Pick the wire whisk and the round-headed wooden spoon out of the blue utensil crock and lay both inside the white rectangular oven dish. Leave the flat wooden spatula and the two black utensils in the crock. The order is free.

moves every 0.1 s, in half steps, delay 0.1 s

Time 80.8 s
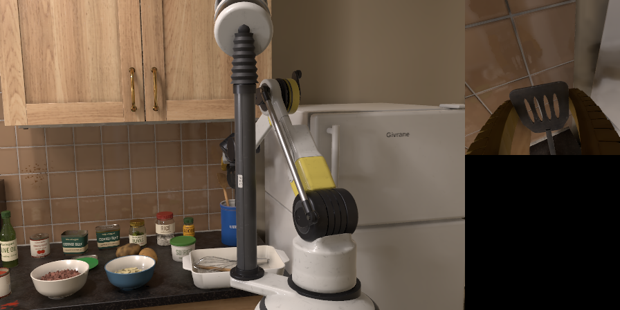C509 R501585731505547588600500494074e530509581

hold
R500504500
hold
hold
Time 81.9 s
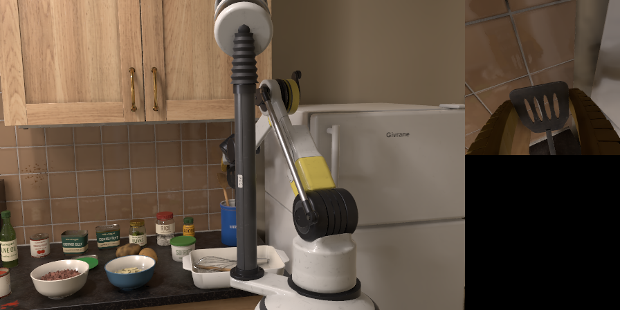C509 R501585731505546588600500494075e530509581

hold
R500500500500500500510
R500500500500500500506
hold
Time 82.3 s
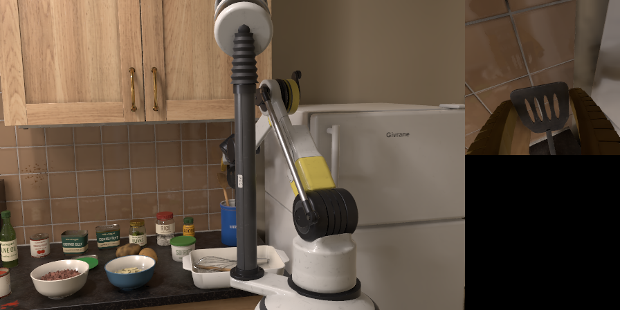C509 R501585731505546588600500494086e530509581

hold
hold
hold
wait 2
R500494492
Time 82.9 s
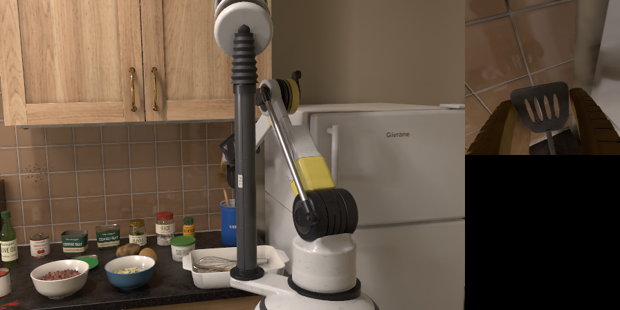C509 R501585731505546588600500494082e530509581

R499486484
R499480479
R499478479
R499480479
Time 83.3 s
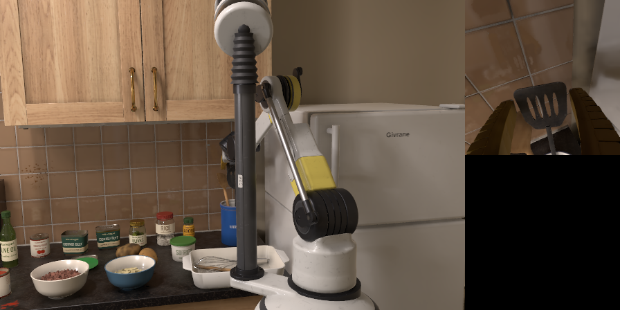C509 R501582727505546588600500494082e531507578

R499482482
R499488487
hold
hold
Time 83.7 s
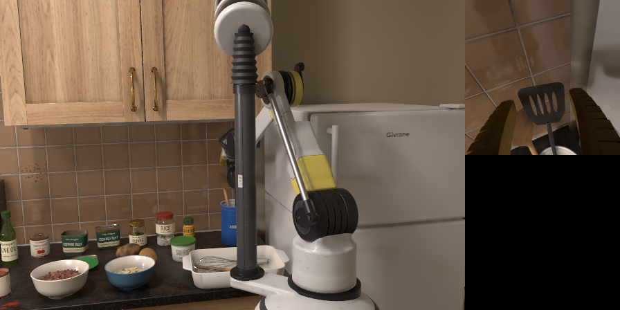C509 R500579724505546588600500494082e532504575

R484498498502500493460
R469498496502502487460
R458506490498504483460
R461514485492508483500
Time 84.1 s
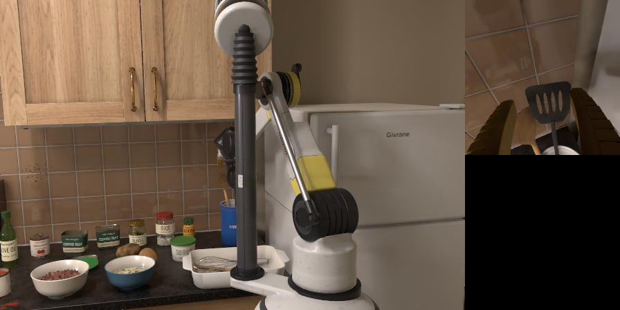C509 R496579724509546589600494494082e530504575

R467518477489512483500
R472520471489514486460
R472524471490516487478
R475526474490518487500
